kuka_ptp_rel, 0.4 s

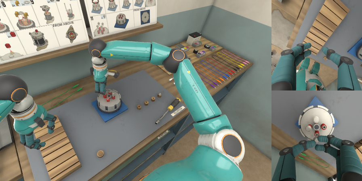R joints 140 46 -98 69 -64 88 93, 599 -81 145, 0 -1 -100, -73 69 0, 0, tips 0 -11 130, 12 10 132, -12 2 128. L joints 128 77 -71 106 -69 101 1, 479 208 185, 0 0 -100, 50 -87 0, 30, tips 0 24 145, 12 -23 147, -12 -23 147. Torso joints 347. Base. Camera 130 133 692, 50 -47 -73, -60 -79 9

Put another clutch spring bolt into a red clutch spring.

R: PTP_REL {A1 -0.25, A2 0.00, A3 -0.07, A4 0.36, A5 -0.08, A6 -0.21, A7 0.30}
L: GRIP(29.5)
